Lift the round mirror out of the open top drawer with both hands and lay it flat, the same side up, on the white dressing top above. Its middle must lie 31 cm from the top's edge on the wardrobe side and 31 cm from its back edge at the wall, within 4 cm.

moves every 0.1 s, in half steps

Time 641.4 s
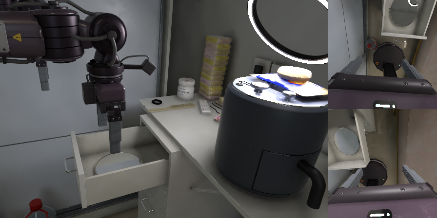C523 R473563360500600500543500410110e392508318 L408557426500600500543500410110e318507413

R498498499 L498498499
R504494506501500496500 L513496506501500498500
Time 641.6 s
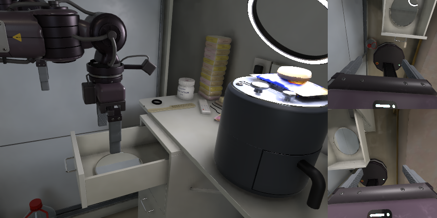C523 R473562360500600500543500410110e392508318 L408556426500600500543500410110e318507413

R516486516504500493500 L534490517502500494500
R528478524505500491500 L555484530506500489500
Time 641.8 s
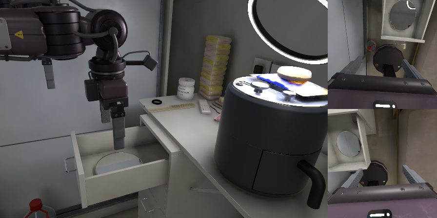C523 R475561362503600502543500410110e393508319 L413555428503600501543500410110e321507414

R536474533506500487500 L571478540506500487500
R539470536507500483500 L581476543507500485500
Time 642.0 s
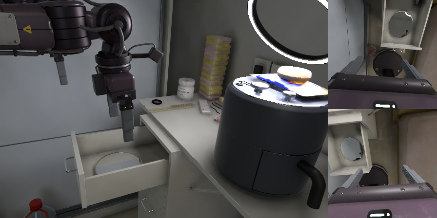C523 R480558367509600504543500410110e395508320 L422553433508600504543500410110e327508416

R539468536507500483500 L583474543507500483500
R539466536507500483500 L581474543507500483500
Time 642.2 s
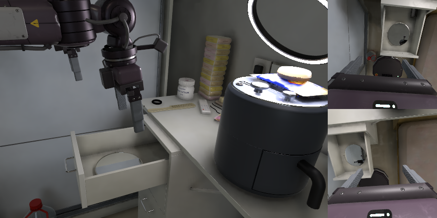C523 R485554371515599507543500410110e398507321 L432550438514599506543500410110e334509418

R538466538507500483500 L581472543507500483500
R538466538510500482500 L580472545509500484500
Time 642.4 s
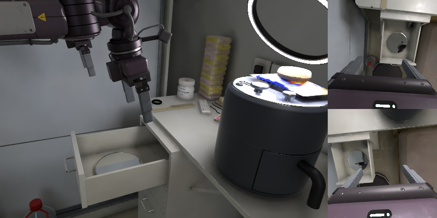C523 R489550375521597510543500410110e400507322 L441547443520598509543500410110e341508420

R538466538510498482500 L580472545509500484500
R538462539506494481500 L581470543510506482500
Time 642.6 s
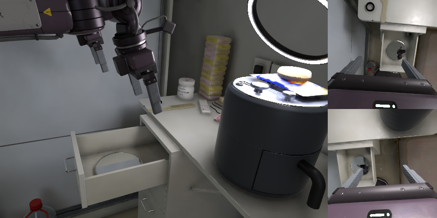C523 R494547379528595513544500410110e402506323 L451544448526596513543501410110e347507423

R538460539505488478500 L581468543512514483500
R536458539502480480500 L577466542514520488500
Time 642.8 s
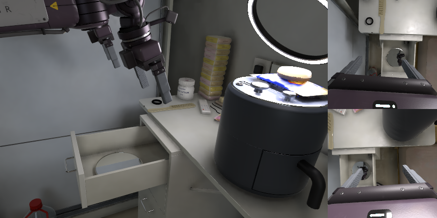C523 R498543384534592516549497413110e405505323 L460541453532594515537503407110e353506426

R530458537497476484500 L569466539515524492500
R525460533491472489500 L562466535513528498500
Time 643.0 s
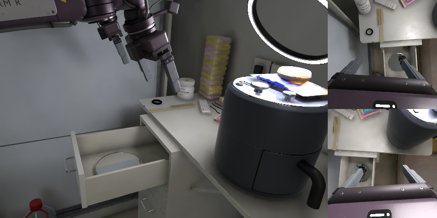C523 R502538388538591518558492419110e409504324 L468537458535592517527508404110e359504429

R520462530490470493500 L552470529512530502500
R514468523492474493500 L538474520510526503500
